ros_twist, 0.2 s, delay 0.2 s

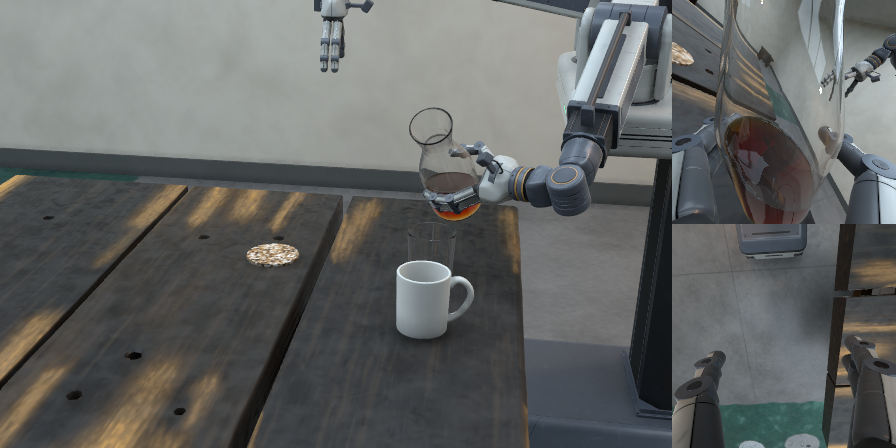R 650 61 1049, 0 0 -100, 0 100 0, 126, tips 0 -75 146, 12 74 147, -12 74 147. L 380 450 930, 85 -52 -10, -33 -68 66, 87, tips 0 49 145, 12 -54 147, -12 -56 146. Camera 313 2033 1466, 15 -91 -38, -99 -17 0

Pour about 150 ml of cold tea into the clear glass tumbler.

right_twist: {linear: {x: 0.000, y: 0.000, z: 0.000}, angular: {x: 0.00, y: 0.00, z: 0.00}}
right_gripper: {position: 0.126}
right_thumb: {thumb_x: 0.000, thumb_y: 0.000, thumb_z: 0.000}
right_index: {index_x: 0.000, index_y: 0.000, index_z: 0.000}
right_middle: {middle_x: 0.000, middle_y: 0.000, middle_z: 0.000}
left_twist: {linear: {x: -0.027, y: 0.010, z: -0.010}, angular: {x: -0.26, y: 0.13, z: 0.08}}
left_gripper: {position: 0.072}
left_thumb: {thumb_x: 0.000, thumb_y: 0.000, thumb_z: 0.000}
left_index: {index_x: 0.000, index_y: 0.000, index_z: 0.000}
left_middle: {middle_x: 0.000, middle_y: 0.000, middle_z: 0.000}
